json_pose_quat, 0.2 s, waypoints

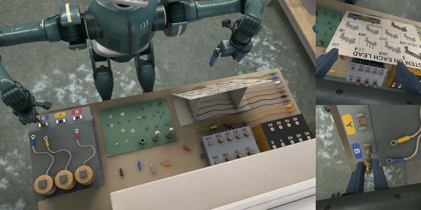R 334 -433 984, 0 0 -100, 100 1 0, 16. L 330 349 1182, 0 0 -100, 0 100 0, 110. Base. Camera 763 -141 1987, -35 20 -92, 25 96 11
{"right": {"position": [0.334, -0.433, 0.984], "rotation": [0.000, -0.705, -0.709, 0.001], "gripper": 0.016}, "left": {"position": [0.330, 0.349, 1.182], "rotation": [0.000, -0.001, 1.000, 0.000], "gripper": 0.110}, "base": [0.000, 0.000, 0.000]}

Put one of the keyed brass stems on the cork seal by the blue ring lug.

{"right": {"position": [0.334, -0.433, 0.968], "gripper": 0.009}, "left": {"position": [0.329, 0.349, 1.182]}}
